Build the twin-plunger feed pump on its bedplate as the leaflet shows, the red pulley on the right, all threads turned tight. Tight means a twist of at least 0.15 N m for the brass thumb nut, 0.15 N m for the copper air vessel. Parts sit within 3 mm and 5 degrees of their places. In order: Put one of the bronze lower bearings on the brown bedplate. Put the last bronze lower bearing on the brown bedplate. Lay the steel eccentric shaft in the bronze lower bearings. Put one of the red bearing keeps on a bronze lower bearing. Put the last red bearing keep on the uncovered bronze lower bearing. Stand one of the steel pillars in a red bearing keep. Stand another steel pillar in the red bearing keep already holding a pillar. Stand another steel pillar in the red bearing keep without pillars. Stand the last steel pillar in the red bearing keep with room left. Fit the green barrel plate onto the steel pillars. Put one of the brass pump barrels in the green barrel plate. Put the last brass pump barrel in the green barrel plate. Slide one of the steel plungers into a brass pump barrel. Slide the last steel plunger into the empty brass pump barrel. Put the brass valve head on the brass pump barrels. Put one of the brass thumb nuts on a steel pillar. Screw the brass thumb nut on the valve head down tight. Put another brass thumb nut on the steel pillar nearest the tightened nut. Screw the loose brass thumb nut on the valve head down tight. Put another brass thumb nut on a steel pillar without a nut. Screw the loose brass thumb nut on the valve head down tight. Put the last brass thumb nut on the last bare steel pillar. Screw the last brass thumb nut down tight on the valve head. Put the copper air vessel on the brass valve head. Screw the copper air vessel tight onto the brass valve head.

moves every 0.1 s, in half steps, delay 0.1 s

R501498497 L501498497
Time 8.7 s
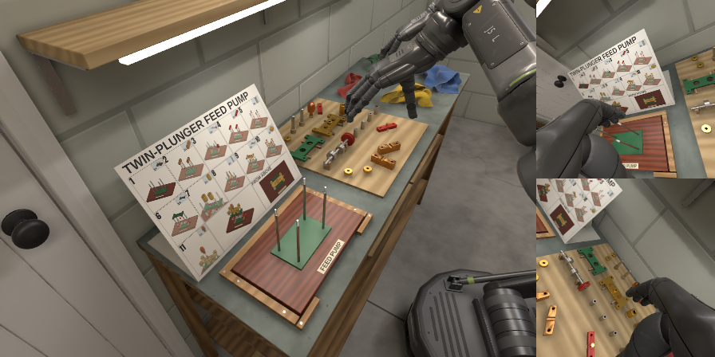C541 R591592466500600500402500520096t515488623i521606624m504606625r487607622l472604602e687554490 L550581384500600500598500480096t515512623i521394624m504394625r487393622l472396602e575553302

Rm500498500
Ri498500500m500481499r500489501l500498501
Ri496500500m500456485r500458494l502476507
Ri495500500m502445462r502437467l506446496
Rm502459456r503450448l507439468
Ri498500500m502483469r502477457l505462455
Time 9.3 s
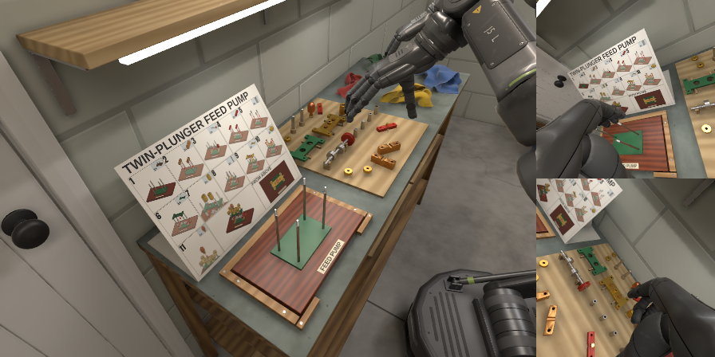C541 R591592466500600500402500520076t515488623i517605624m505552599r488550602l476562605e687554490 L550581384500600500598500480096t515512623i521394624m504394625r487393622l472396602e575553302

Rl501489465
Rm500499494l500500486
Rm500500496r500500498l501500497
Rr500500498l501500498
R502498499r500500498
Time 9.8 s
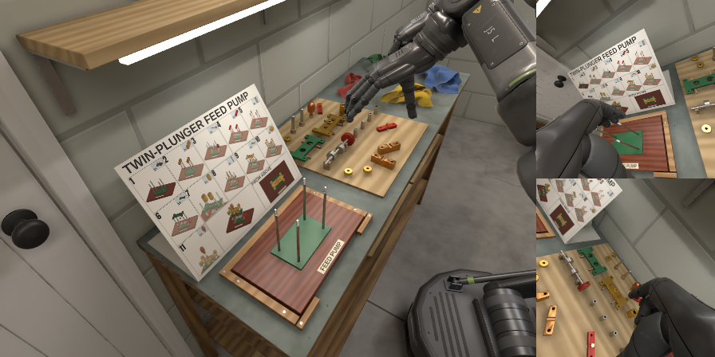C541 R591592466500600500402500520072t515488623i515605624m506544575r490539569l479538563e687554490 L550581384500600500598500480096t515512623i521394624m504394625r487393622l472396602e575553302

R504498503498504501500r500500498
R505500506495506503500l500500499
R506502508493508503500e513516505
R507504510491510504500r500501499l500501499e515518504
R507504510489512505500e518520505
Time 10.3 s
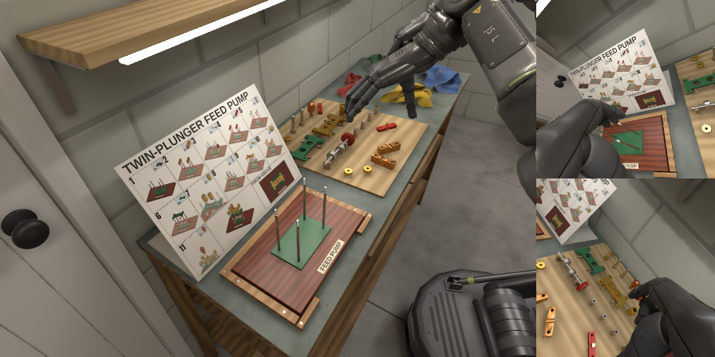C541 R592593468498600495403500525072t515488623i515605624m506544575r490539567l479538561e689556491 L550581385500600500598500480096t515512623i521394624m504394625r487393622l472396602e575553302

R507508510487512506500r500501499e517530508
R505510511486512507500e515532508
R505514511483514506500e513538509
R502514508481516507500
R499518503479516508500
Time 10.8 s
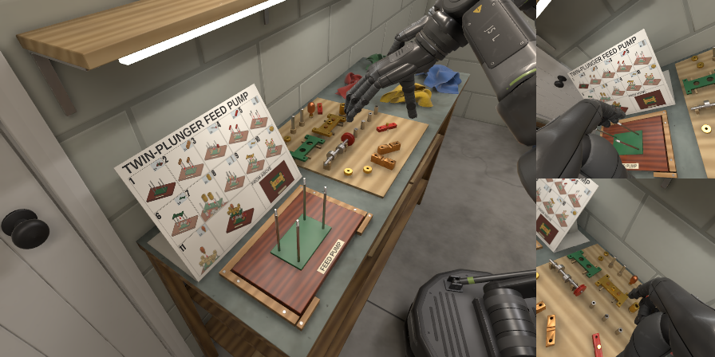C541 R592595470493598484406499535072t515488623i515605624m506544575r490540567l479539560e692563492 L550581385500600500598500480096t515512623i521394624m504394625r487393622l472396602e575553302

R495518498478514506500e503548512
R492520493477512507500e496550511
R487522486477510507500e491558513
R481522478477510507500e486556513
R477520469476508505500e475548512
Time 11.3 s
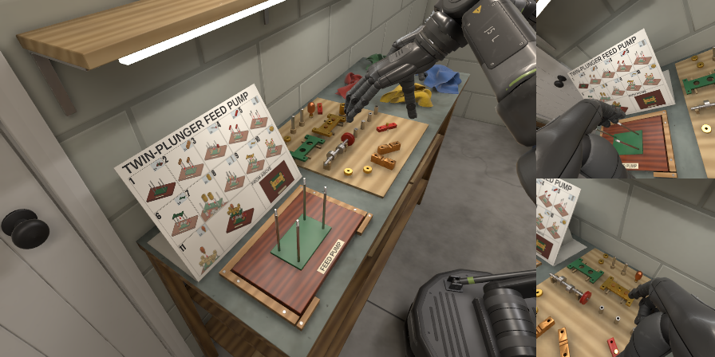C541 R590601469485593467411501545072t515488623i515605624m506544575r490540567l479539560e693574495 L550581384500600500598500480096t515512623i521394624m504394625r487393622l472396602e575553302

R473518462476506505500e468544513
R469514453476502505500e465540510
R465512446479500503500e458538509
R466510441481500502500e449530509
R465506435483498501500e444524509
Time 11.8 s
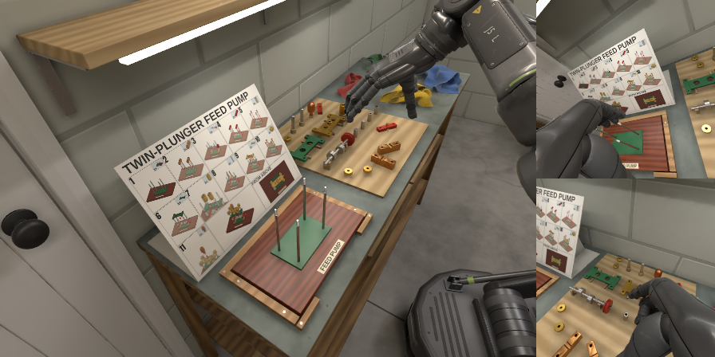C541 R581605457481584449412508547072t515488623i515606624m506544575r490540567l479539560e682587498 L550581384500600500598500480096t515512623i521394624m504394625r487393622l472396602e575553302

R465502430486496502500e443508505
R468498427489496501500e439498502
R470494428493496499500e438488500
R473494429497496499500e440482499
R476494434500496500500e443474496
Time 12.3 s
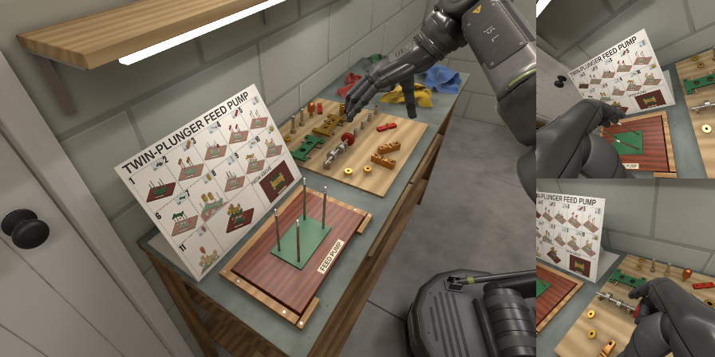C541 R574605441482579441411512543072t515488623i515606624m506544575r490540567l479539560e671588499 L550581384500600500598500480096t515512623i521394624m504394625r487393622l472396602e575553302

R480494439502496499500e448464493
R484494443504496498500e452462492
R488494451508498498500e456454490
R488494457511500499500e459452488
R490494465511502499500e466446485 Le501498502
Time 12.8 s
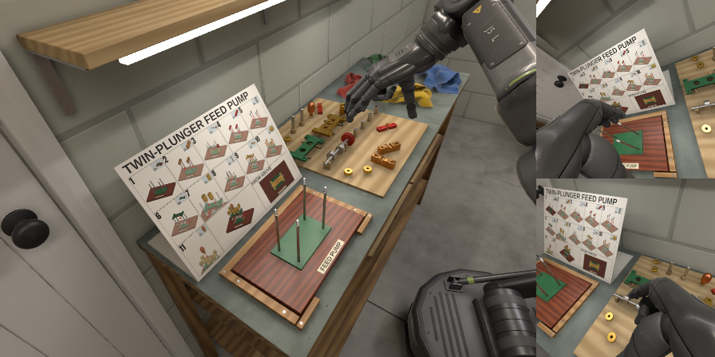C541 R569604428485581444410512541072t515488623i515606624m506544575r490540567l479539560e658579497 L550581384500600500598500480096t515512623i521394624m504394625r487393622l472396602e575553302

R492494473511504499500e473448484
R493496481513504500500e479446483
R494494487514506502500e485444483
R497492493512506503500e491446482
R499494498512506501500e494454483
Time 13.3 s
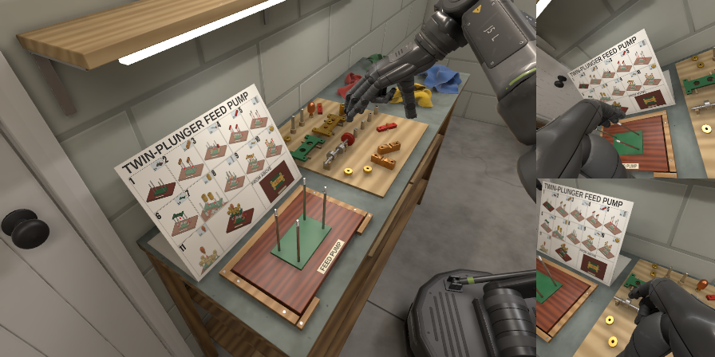C541 R567604424483586453411507545072t515488623i515606624m506544575r490540567l479539560e652566493 L550581384500600500598500480096t515512623i521394624m504394625r487393622l472396602e575553302

R496494502512506501500e495460485
R497494504510508502500e497462484
R498492505510508502500
R500492504507506501500e501472488
R500494504507504501500e502476490
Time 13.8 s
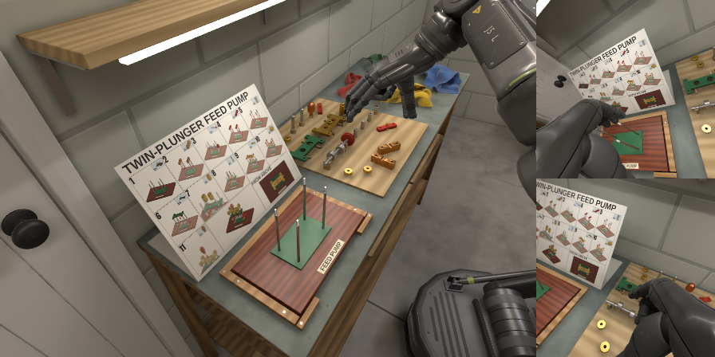C541 R566603425479590461414502551072t515488623i515606624m506544575r490540567l479539560e651557490 L550581384500600500598500480096t515512623i521394624m504394625r487393622l472396602e575553302

R499494503
R501496502503502501500
hold
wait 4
R503496496
R504496494
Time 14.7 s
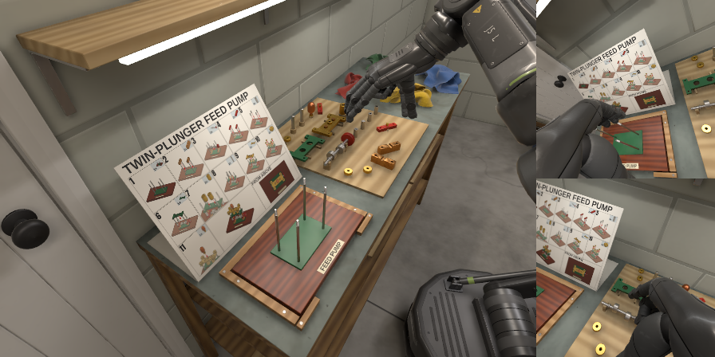C541 R565602426478591464415500552072t515488623i515606624m506544575r490540567l479539560e652554489 L550581384500600500598500480096t515512623i521394624m504394625r487393622l472396602e575553302

hold
hold
hold
B501502500
B504509498
B510520496
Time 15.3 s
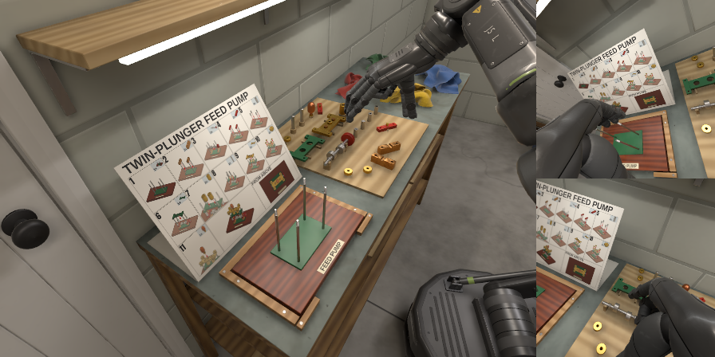C541 R566602426478590464415500552072t515488623i515606624m506544575r490540567l479539560e651553488 L550581384500600500598500480096t515512623i521394624m504394625r487393622l472396602e575553302

B516532495
B520542494
L497500493 B524550492
B528556490
B530560490
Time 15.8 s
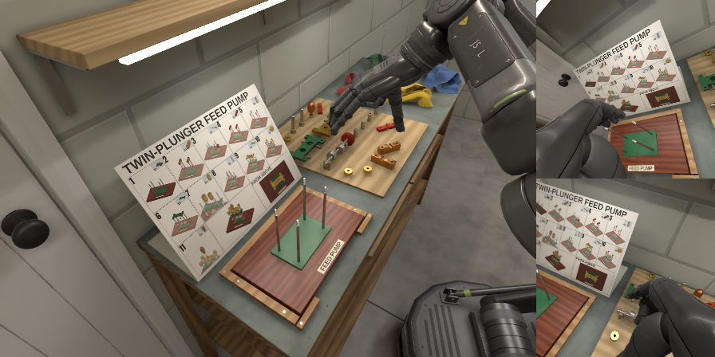C541 R554602410477591464416500554072t515488623i515606624m506544575r490540567l479539560e639553469 L537581369500600500597500478096t515512623i521394624m504394625r487393622l472396602e558553285

R502498504 B531563490
B530561490
B528558490
B526553491
B522545492
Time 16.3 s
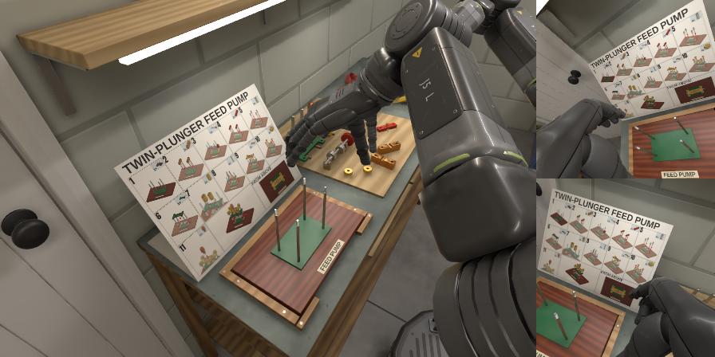C541 R536602390476591465418500557072t515488623i515606624m506544575r490540567l479539560e625553448 L518581349500600500597500474096t515512623i521394624m504394625r487393622l472396602e539553267

B517535494
B512526496
B507514498
hold
hold
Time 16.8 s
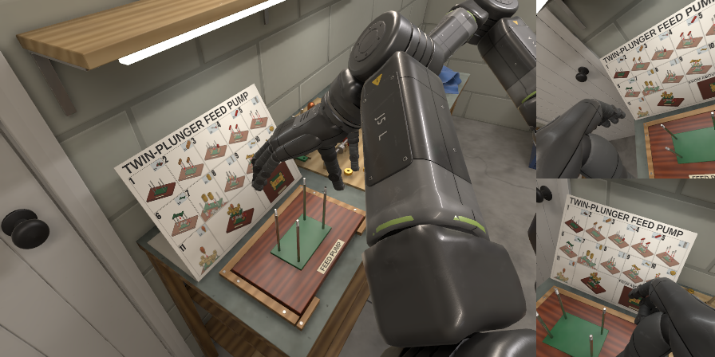C541 R525602377475591466419500559072t515488623i515606624m506544575r490540567l479539560e615554434 L506581337500600500596500472096t515512623i521394624m504394625r487393622l472396602e525553254

hold
hold
hold
hold
hold
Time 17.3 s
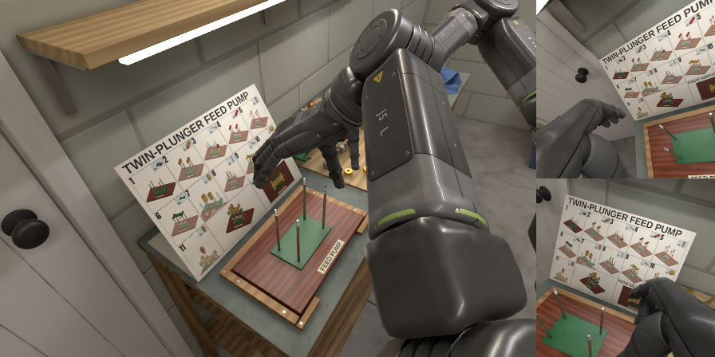C541 R525602378475591466419500559072t515488623i515606624m506544575r490540567l479539560e615553434 L507581338500600500596500472096t515512623i521394624m504394625r487393622l472396602e525553254

hold
hold
hold
hold
E492501
E470503
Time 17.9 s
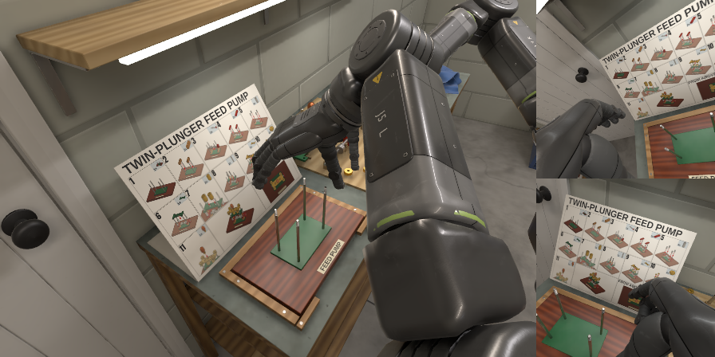C541 R525602378475591466419500559072t515488623i515606624m506544575r490540567l479539560e615553434 L507581338500600500596500472096t515512623i521394624m504394625r487393622l472396602e525553255

E444506
E429508
E436507
hold
hold
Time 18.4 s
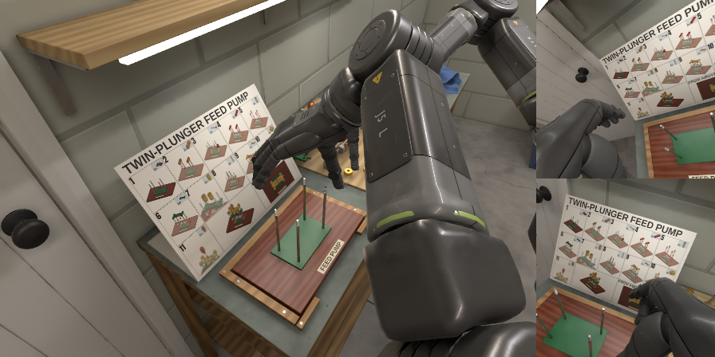C541 R525602378475591466419500559072t515488623i515606624m506544575r490540567l479539560e615553434 L507581338500600500596500472096t515512623i521394624m504394625r487393622l472396602e525553255

hold
hold
hold
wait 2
Rt500505501i500496501 L495508482508506500500
Rt500510501i500490501 L490518466517514499500
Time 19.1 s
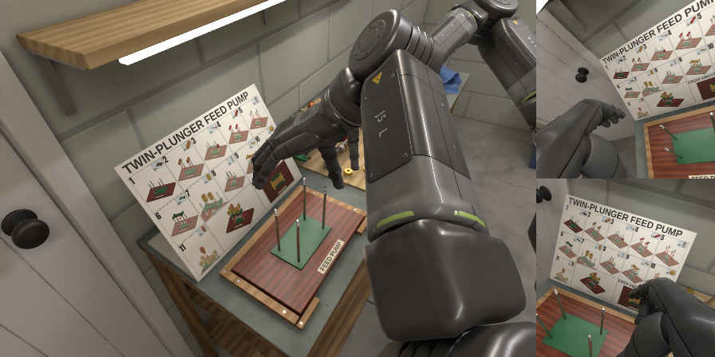C541 R525602379475590465419500559070t515489623i515604624m506544575r490540567l479539560e615553434 L507581338500600501596500471096t515512623i521394624m504394625r487393622l472396602e525554253

Rt500508502i500492502m500500499r500500499l500500499 L481530447527520497500
Rt500518503i500483503m500500497r500500497l500500498 L478534439532524497500
Rt500501500i500498500m500499500r500500499l501500500 L476538434535526494500
Rt500510500i500489500m500500499r500500499l500500499 L478538436535526494500
Rt501519499i501481499m500500497r500501498l500500498 L478538439534526493500
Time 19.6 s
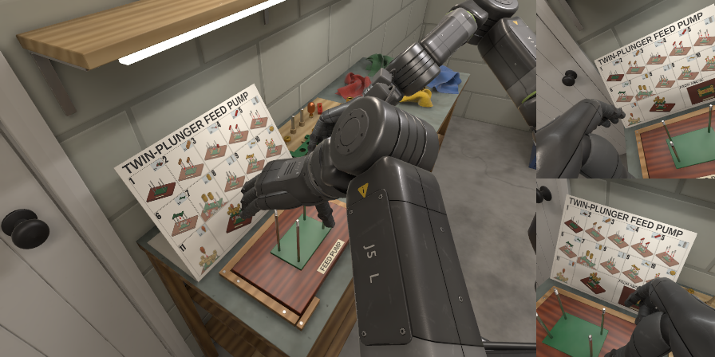C541 R525602378475591466419500559049t515503626i515590626m506543573r490540565l479539559e615554434 L501590325506597526589507454096t515512623i521394624m504394625r487393622l472396602e524572227

Rt500495499i500506499m500500501r500500501l500500501 L476540440535526491500e537578395
Ri499513499 L476542440534528490500
Rt499485499r500500502 L475544442535528489500
L477544449533526487500
L480548457531524487500
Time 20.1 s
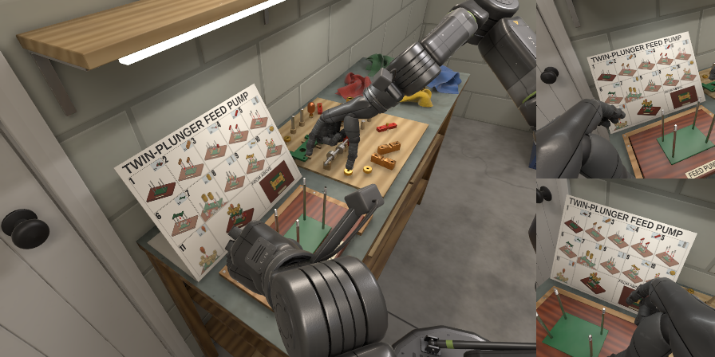C541 R525602378475591466419500559055t515499625i515595626m506543574r490540566l479539560e615553434 L497599314520586546578515440096t515512623i521394624m504394625r487393622l472396602e532586208

L484554464521516492500
L489560474510508495500
L495560482
L498554490
L503534497500500500500
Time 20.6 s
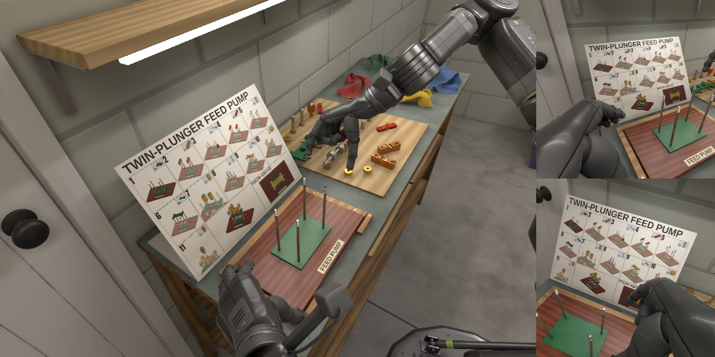C541 R525602378475591466419500559056t515498625i515595626m506543574r490540566l479539560e615553434 L494612307529579554573518434096t515512623i521394624m504394625r487393622l472396602e538597201

hold
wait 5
R501498501 L503496500
hold
hold
hold
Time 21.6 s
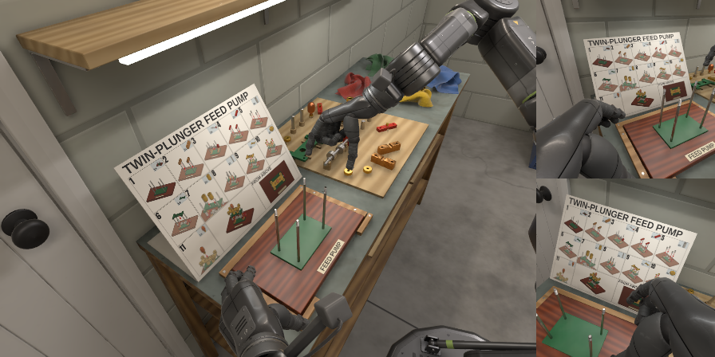C541 R525602378475591466419500559056t515498625i515595626m506543574r490540566l479539560e615554434 L494615307529579554573518434096t515512623i521394624m504394625r487393622l472396602e539599200

R522506523500492500500
R542512546500482500500
R564520575500472500500e604606547
R574524587499466501500e622620536
R579530594500464500500
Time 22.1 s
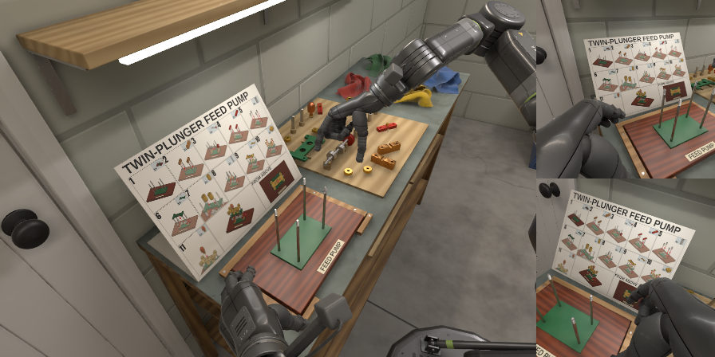C541 R535606390481591462411500545056t515498625i515595626m506543574r490540566l479539560e633570441 L494615307529579554573518434096t515512623i521394624m504394625r487393622l472396602e539599200

R576528592500464500500
R576526592500464500500
R577526590500464500500 L500498497
R579526589501464501500
R577528590503462500500
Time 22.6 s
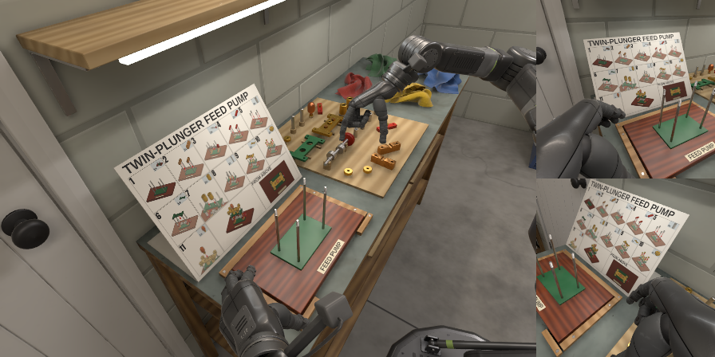C541 R552612410491590457402500520056t515498625i515595626m506543574r490540566l479539560e653590440 L494615307529579554573518434096t515512623i521394624m504394625r487393622l472396602e539599200

R577528590501462499500e540550480
R576526589501462499500
R576526589500464500500
R576530589501464499500
R571536585501462499500e500502500
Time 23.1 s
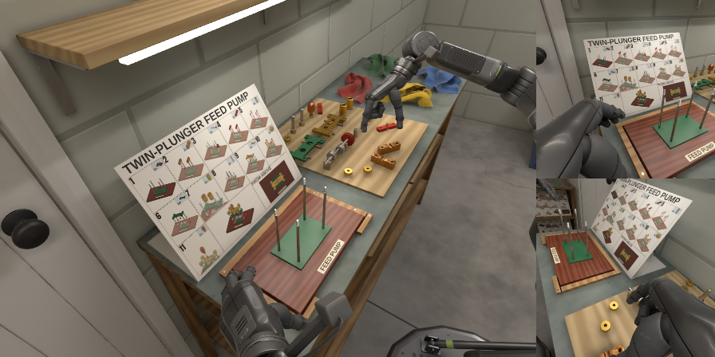C541 R571619432503590456400499491056t515498625i515595626m506543574r490540566l479539560e662601436 L494615307529579554573518434096t515512623i521394624m504394625r487393622l472396602e539599200

R565542577501462499500e490498505
R551550560501472499500
R534554540503484500500
R519558520e506492500
R510552509e511490497
